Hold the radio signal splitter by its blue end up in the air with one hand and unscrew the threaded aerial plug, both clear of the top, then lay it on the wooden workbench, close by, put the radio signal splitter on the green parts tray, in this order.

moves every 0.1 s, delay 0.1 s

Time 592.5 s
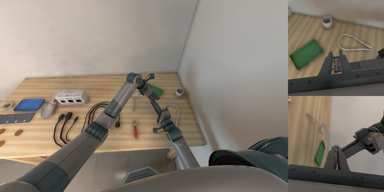C551 R518651361460508591507401512011e580652222 L529653371556581517540491409024e446625291

R499499498491502521510e495501499
R499499498482504542508
R499499499475505559500
R499499499472506567500
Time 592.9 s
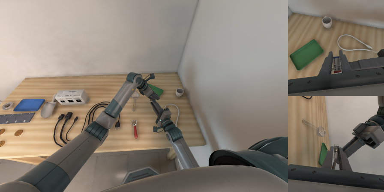C551 R518651361460509591531408522019e578652221 L529653371556581517540491409024e446625292

R499499499470506569500
R499499499470506570500
R499498499470506570500e464500492
R500498499470507570500
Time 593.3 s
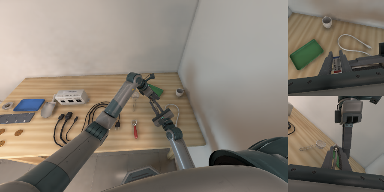C551 R518651361460509591584463540019e569652218 L529653371556581517540491409024e446625292

R500499499470507570500
R499498498472506567500e460497494
R499498498480505550500e475498497
R499499499490502525481
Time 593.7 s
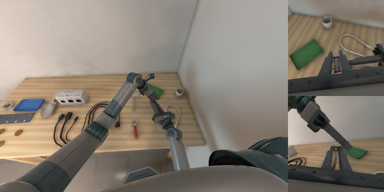C551 R518651361460508591585542533019e556651215 L529653371556581517540491409024e447625292

R500499499504499491500e501501502
R500499499516497462500
R500499499524495443500
R500499499528494434500
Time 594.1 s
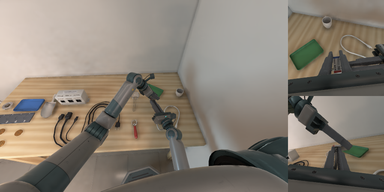C551 R518651361460508591590525537011e557651215 L529653371556581517540491409024e446625292

R500499499530494431500
R500499498530493430500e543501512
R499499498530493429500
R499499498530493429500
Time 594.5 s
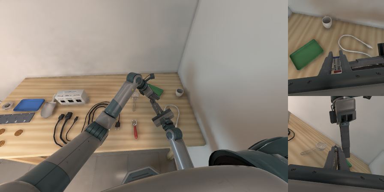C551 R518651361461509592581456539011e567652217 L529653371556581517540491409024e446625292

R499499499530493430500
R499499499529493433500
R499499499521495451500
R499499498511497475510
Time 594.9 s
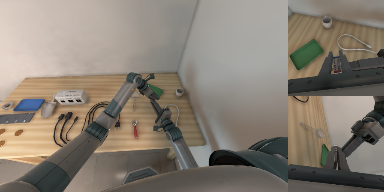C551 R518651361461509592524405519011e577652221 L529653371556581517540491409024e446625292

R499499498496500509508
R499499498484503537500e489501497
R499499499476505557500
R499499499472506566500
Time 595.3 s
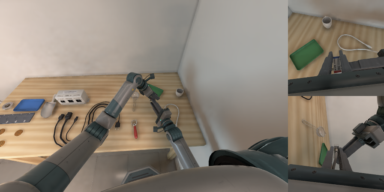C551 R518651361460509591531408522019e578652221 L529653371556581517540491409024e446625292

R499499499470506569500
R499499499470506570500
R499498499470506570500e463500492
R500498499470507570500
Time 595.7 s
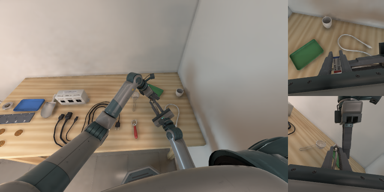C551 R518651361460509591584463540019e569652218 L529653371556581517540491409024e446625292

R500499499470507570500e453498492
R499498499472506567500e460497494
R499498498479505549500e474498497
R499499499489503525481e486499499
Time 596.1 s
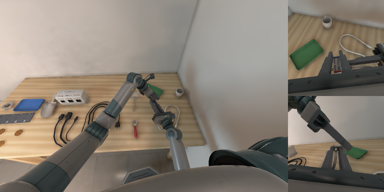C551 R518651361460508591585542533019e556651215 L529653371556581517540491409024e447625292

R500499499504499491500e500500501
R500499499516497463500
R500499499525495443500
R500499499529494434500
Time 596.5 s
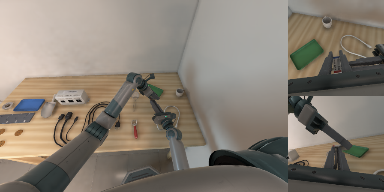C551 R518651361460508591587534535011e555651215 L529653371556581517540492409024e447625292

R500499499530493431500e546503511
R500499499530493430500
R499499499530493429500
R499499498530493429500
